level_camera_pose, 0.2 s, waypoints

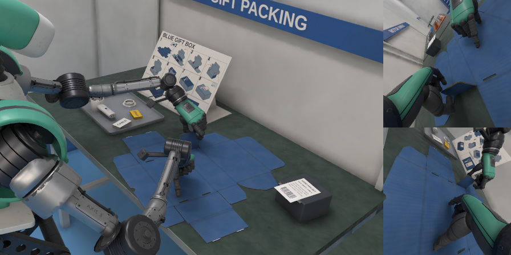R 8 804 1060, 13 99 1, -1 -1 100, 72, tips 15 -13 123, 15 104 124, 6 43 74, -10 40 66, -21 39 59. L 59 767 1276, 26 96 9, -65 10 75, 17, tips 17 -25 107, 17 -69 108, 6 -43 74, -10 -40 66, -21 -39 60. Base. Camera 817, 3 49 87, 100 -6 0
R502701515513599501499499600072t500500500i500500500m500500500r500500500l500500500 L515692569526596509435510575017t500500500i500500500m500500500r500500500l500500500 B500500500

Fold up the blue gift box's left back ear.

R502704514512599500500500600057t505515504i501488503m500500501 L515692569526596509435510575013t500498500i500505500
